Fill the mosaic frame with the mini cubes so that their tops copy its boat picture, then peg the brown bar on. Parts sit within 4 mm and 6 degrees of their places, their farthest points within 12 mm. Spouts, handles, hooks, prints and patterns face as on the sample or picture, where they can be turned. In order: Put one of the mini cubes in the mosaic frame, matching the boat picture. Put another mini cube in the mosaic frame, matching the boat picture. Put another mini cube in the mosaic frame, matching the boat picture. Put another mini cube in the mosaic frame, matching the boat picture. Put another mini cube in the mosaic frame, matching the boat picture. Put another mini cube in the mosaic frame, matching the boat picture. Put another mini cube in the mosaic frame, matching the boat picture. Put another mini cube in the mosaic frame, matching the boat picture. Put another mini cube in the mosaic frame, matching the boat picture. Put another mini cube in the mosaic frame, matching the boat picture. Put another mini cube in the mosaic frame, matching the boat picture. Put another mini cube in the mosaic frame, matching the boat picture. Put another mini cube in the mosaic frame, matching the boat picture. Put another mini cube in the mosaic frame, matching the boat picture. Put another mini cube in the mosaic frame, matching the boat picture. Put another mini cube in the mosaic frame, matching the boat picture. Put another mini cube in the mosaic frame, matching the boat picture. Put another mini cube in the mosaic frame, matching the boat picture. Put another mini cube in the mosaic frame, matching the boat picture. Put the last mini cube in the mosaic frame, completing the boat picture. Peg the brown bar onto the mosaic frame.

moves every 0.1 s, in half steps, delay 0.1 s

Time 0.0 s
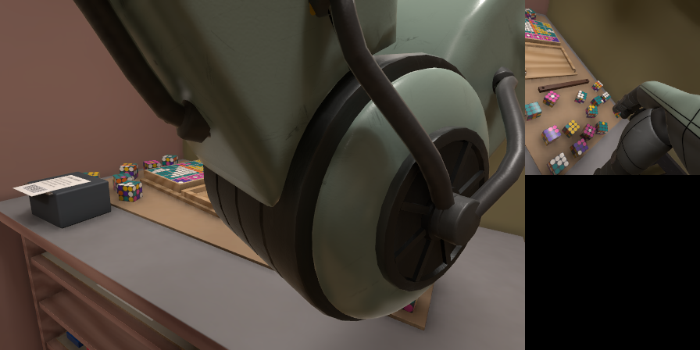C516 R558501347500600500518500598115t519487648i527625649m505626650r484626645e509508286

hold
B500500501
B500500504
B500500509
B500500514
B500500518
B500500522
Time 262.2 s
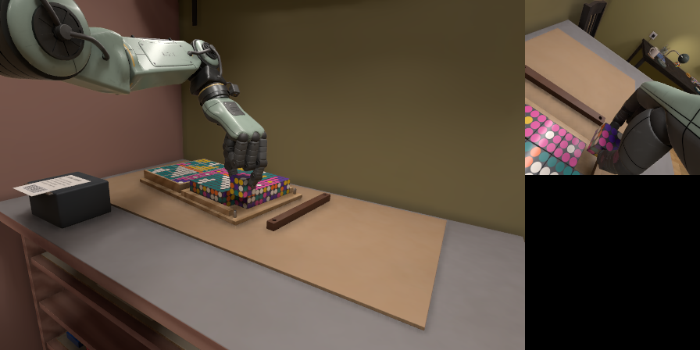C516 R492548411500600500575500434021t520528648i520582650m508554576r486551568e434488348

R501522503
R501518503
R502514501
R502512501
R502512501
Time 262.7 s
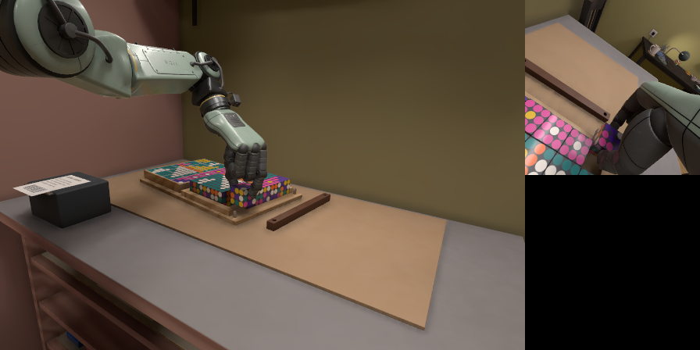C516 R492553411500600500574500433021t520528648i520582650m508554576r486551568e434487349

R500514500
R500516500t500509498i501491498
R500516500t500503500i500497500
R500512500t500499500i500501500
R500508500
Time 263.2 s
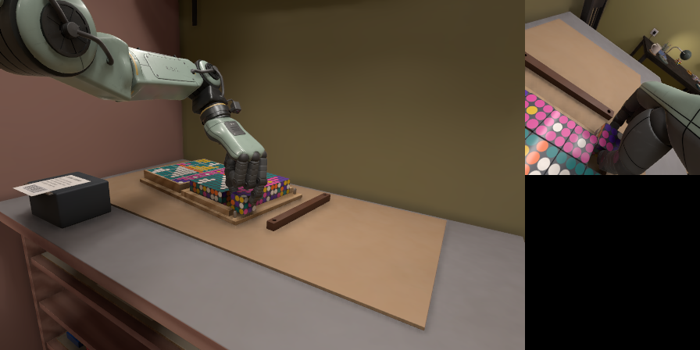C516 R493557411500600500574500433022t519528648i520582650m508554576r486551568e435487350

Rt500499500
Ri500501500
R500500500501500503500t501497500i500503500
R503496497510498513500t501496500i500504500
R507492494519498523500t500497500i500504500m500499503r500499502
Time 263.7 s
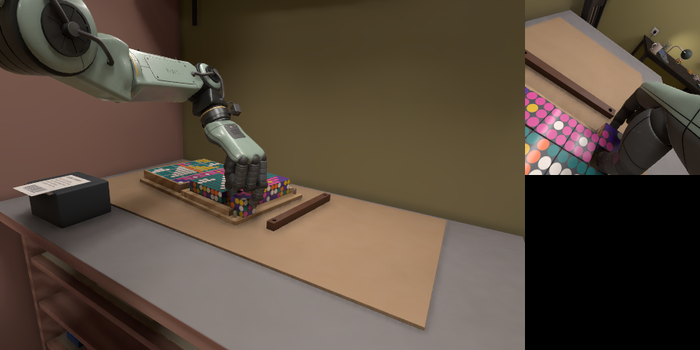C516 R492558412499600500574501433025t519525648i520585650m508554576r486551568e435487350

R507492492524498527500t500499500m500498508r500499506
R507494492526500527500m500498509r501497508
R504496495526500527500i500501500m499500507r501498508
R497496501522500526500m499500505r500499506
R489498511513500516500m500500504r500500503
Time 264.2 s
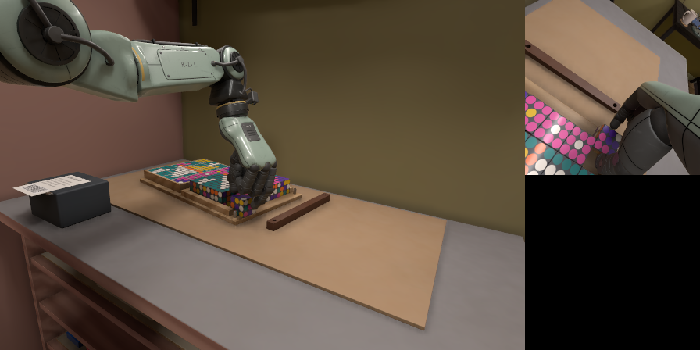C516 R493556411476595522571533438029t520523648i520589650m508552585r487548576e437490341

R481500516
R478500517
R481500516
R487500510
R493500506
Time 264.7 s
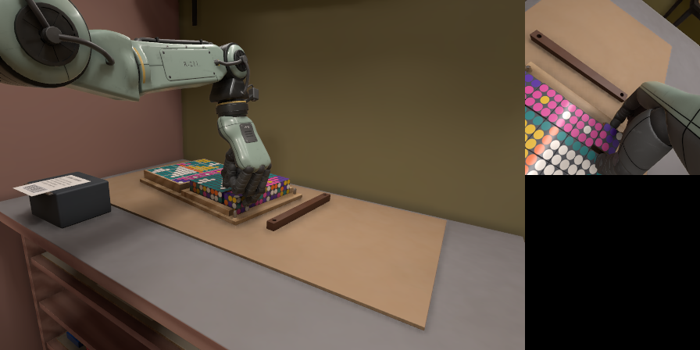C516 R488556415469591527569541440029t520523648i520590650m508552589r487548579e437490341

R497500503
hold
hold
R501494498497500497500
R503486499491500490500
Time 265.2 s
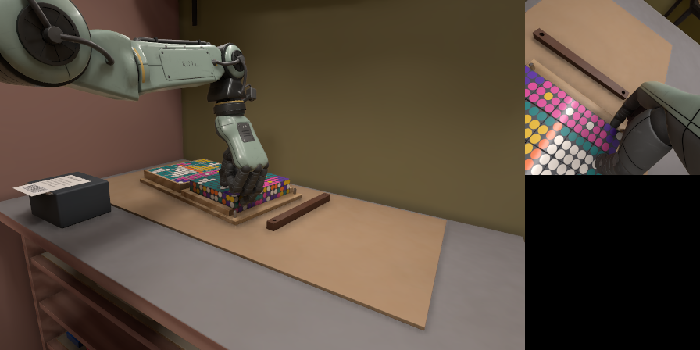C516 R487556416469591527569541440029t520523648i520590650m508552589r487548579e437489342

R502472501485500483500r500500501
R499464502483500478500t500501500i500498500
R509468504488500480500t500504500i500495500
R524480505496502483500
R543490506500502483500t500504500i500495500
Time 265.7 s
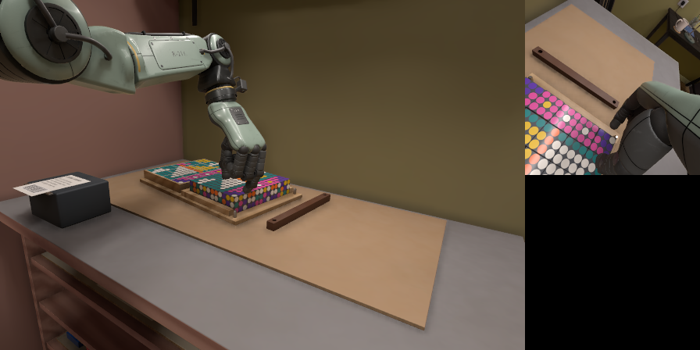C516 R489549416484597517574523436027t520524648i520588650m508552589r487548580e435489345

R557498508504500480500t499503500i500495500
R573500512504500478500t499503500i500495500
R581500513503500477500t500503500i500497500
R583500513503500477500t500503500
R581502513504500478500t500501500i500497500
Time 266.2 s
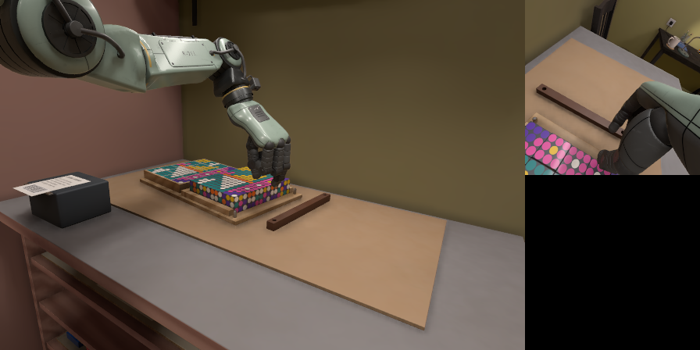C516 R507548418502598518576510436018t519529648i520581650m508552589r487548580e439487348

R572510509504500478500t501505499i501493498m500500498r500500498
R555518507504498478500t500502500i500501500m499500500r500501500
R535520503503498482500i500503500m500500501r500500501
R520518504501500487500r500500501
R510510502501500492500
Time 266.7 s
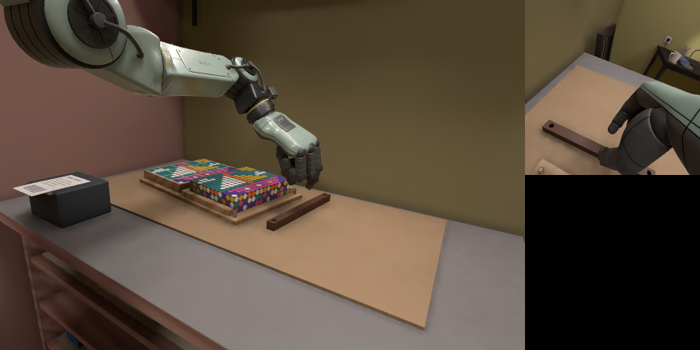C516 R524551421519596521578498437014t520533648i521579650m508552589r487549580e443484352

hold
hold
hold
R498518499
R499534502
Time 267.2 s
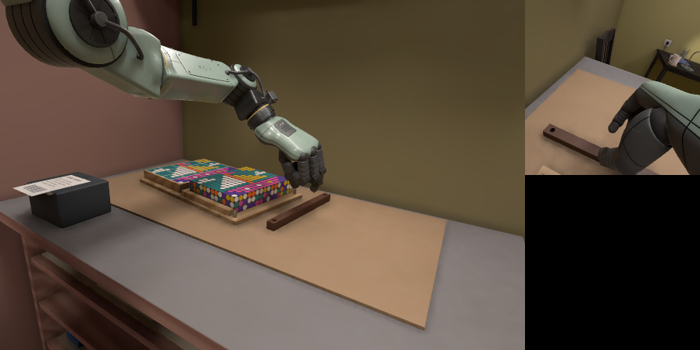C516 R526552421523595521578496437015t520532648i521580650m508552590r487548580e443484352

R499546502
R500548500
R499542497
R500528500t500501500
R498516499t500505500i500497500
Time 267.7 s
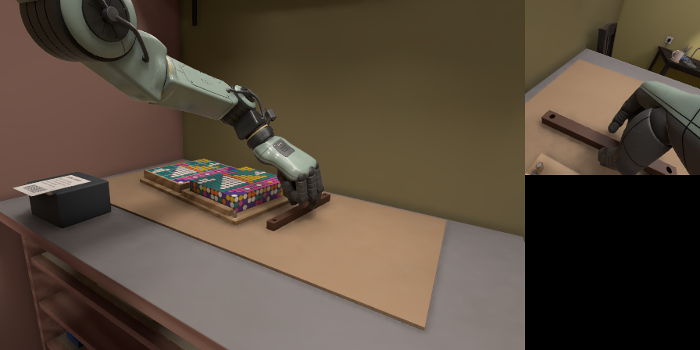C516 R526564421523595521578495437015t520532648i521580650m508552590r487548580e445482356

R500508500i500493500
Rt500504500i501491500
Rt500504500i500496500
Ri500497500
Rt500501500i500499500
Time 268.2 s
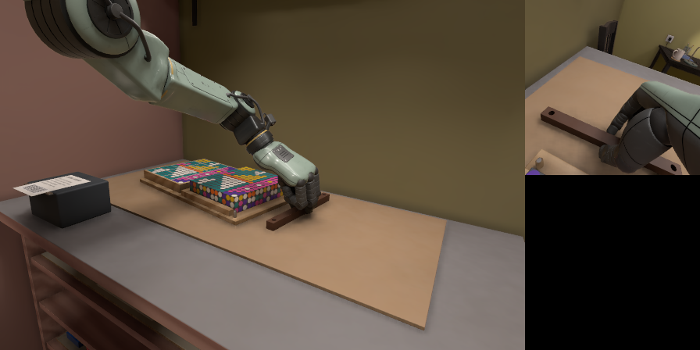C516 R526566421523595522578496437007t520537649i521573650m508552590r487548580e446481357

Rt500504499i501495499m500500498r500500498
Rt500508497i501491497m500499496r500500496
Rt500509497
R501496498t500510497i501491497m500500496r500500496
R501488498m500500496r500500497
R500474500t501507499i501495499m500500496r500500497
R498462499t501504500i500497500m500500496r500501497
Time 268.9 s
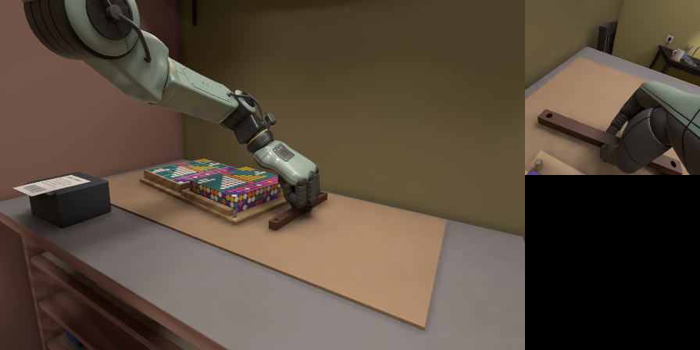C516 R526565421523595522578496437005t519538648i521571649m508552584r487549574e446481356

R498452499
R500446500500498500500t501505499i501495499m500501498r500501498
R492448499503492499500t501506498i501494498m500501498r500501498
R484456498503486497500t501507498i501493498m500501498
R472468495506480496500t501508498i501492497m500501498r500501498
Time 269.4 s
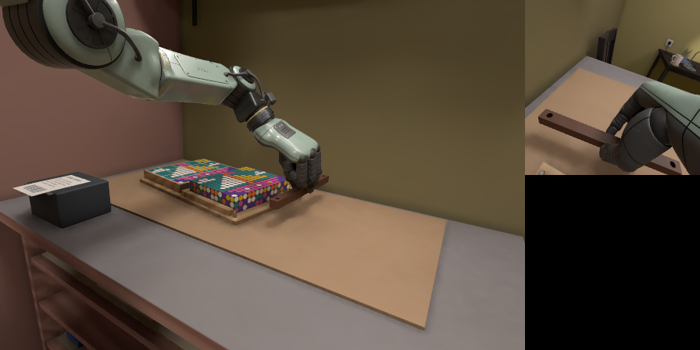C516 R525552421522595523579496439006t519538649i521572650m508553579r487550570e442485350

R463482496508476497500t501509498i501491497m500501498
R462508493508474497500t502510497r500501498
R467528496509474495500m500500499
R475530497506480496500m500500499
R486520499505488498500
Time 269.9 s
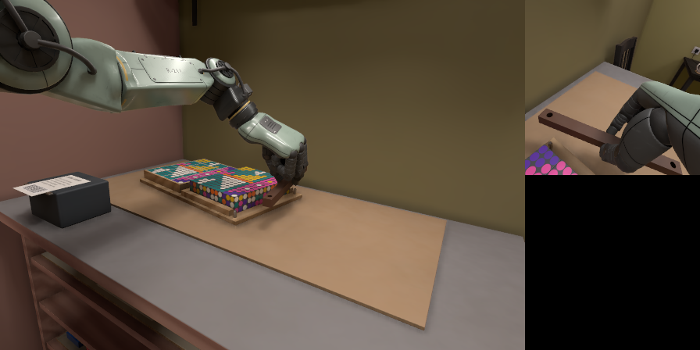C516 R516550420520592533591496458006t520538648i521571650m508554577r487552568e433492336

R494510500503494499500t501508498i501493498
Rt501505499i501496499
Rt501504499i500497499m500499502r500499502
Rm500499503r500499503
Rm500499503r500499503
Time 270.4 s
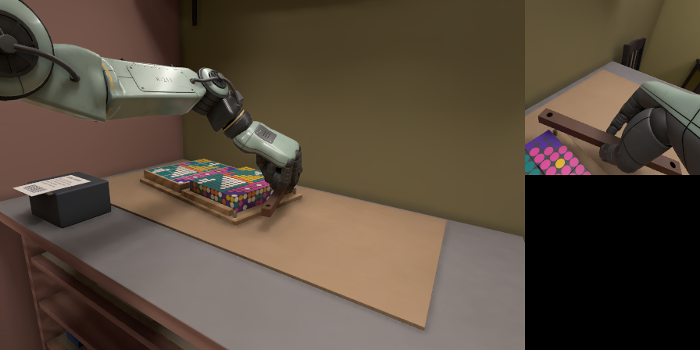C516 R514553420519591536593496463006t520538648i521572650m509554577r487551568e431493333

Rm500500502
R500504500
R500512500500504500500
R502522501500506500500
R502530501
